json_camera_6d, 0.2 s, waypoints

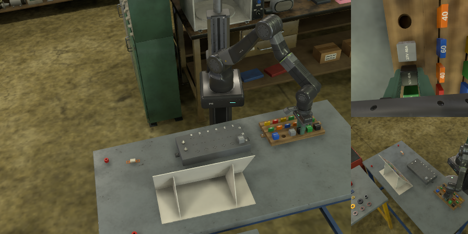R 637 66 1959, 10 76 64, -22 -61 76, 27. Base. Camera 1406, -9 -76 -64
{"arm": {"position": [0.637, 0.066, 1.959], "rotation": [-0.971, 0.212, -0.109, -0.219, -0.610, 0.761], "gripper": 0.027}, "base": [0.000, 0.000, 0.000]}

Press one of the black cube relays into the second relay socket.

{"arm": {"position": [0.635, 0.051, 1.947], "rotation": [-0.970, 0.216, -0.109, -0.221, -0.611, 0.760], "gripper": 0.000}, "base": [0.000, 0.000, 0.000]}
